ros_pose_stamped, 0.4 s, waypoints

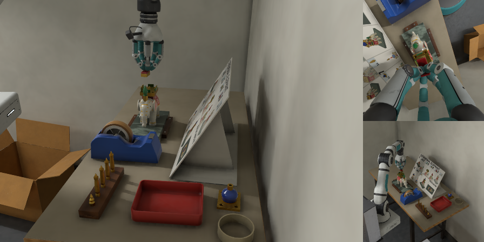R 573 338 239, -4 -3 -100, 0 100 -3, 4, tips 0 -8 146, 12 -5 146, 7 11 146, -5 7 146, -12 -4 146. Camera 623 -812 547, 6 91 -41, 100 -6 1
pose: {position: {x: 0.5733, y: 0.3377, z: 0.2387}, orientation: {x: 0.000, y: -1.000, z: 0.014, w: 0.022}}
gripper: {position: 0.0040}
thumb: {thumb_x: 0.0000, thumb_y: -0.0084, thumb_z: 0.1457}
index: {index_x: 0.0124, index_y: -0.0046, index_z: 0.1461}
middle: {middle_x: 0.0074, middle_y: 0.0109, middle_z: 0.1459}
ring: {ring_x: -0.0048, ring_y: 0.0069, ring_z: 0.1463}
little: {little_x: -0.0118, little_y: -0.0037, little_z: 0.1458}

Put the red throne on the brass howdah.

pose: {position: {x: 0.5824, y: 0.3593, z: 0.2002}, orientation: {x: 0.067, y: -0.998, z: 0.012, w: 0.018}}
gripper: {position: 0.0000}
thumb: {thumb_x: 0.0000, thumb_y: -0.0013, thumb_z: 0.1416}
index: {index_x: 0.0043, index_y: 0.0025, index_z: 0.1410}
middle: {middle_x: 0.0053, middle_y: 0.0009, middle_z: 0.1418}
ring: {ring_x: 0.0024, ring_y: -0.0061, ring_z: 0.1371}
little: {little_x: -0.0026, little_y: -0.0007, little_z: 0.1406}
